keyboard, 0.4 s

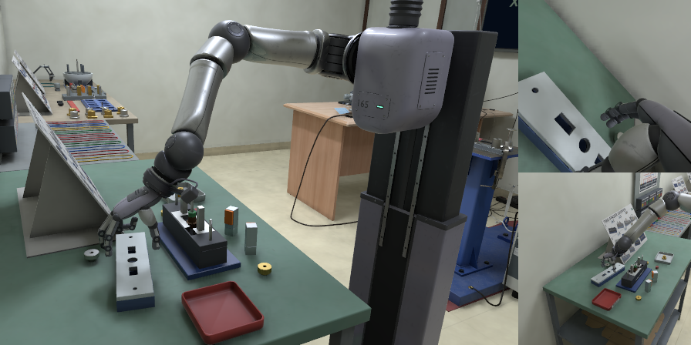R -213 379 690, 0 100 0, -95 0 -31, 69, tips 13 -2 104, 20 80 106, 5 80 105, -8 34 55. Base. Camera 436, 2 31 95, 100 -5 0

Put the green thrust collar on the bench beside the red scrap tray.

> x9 thumb 0 -8 -1 index -7 9 -2 middle 0 -40 -39
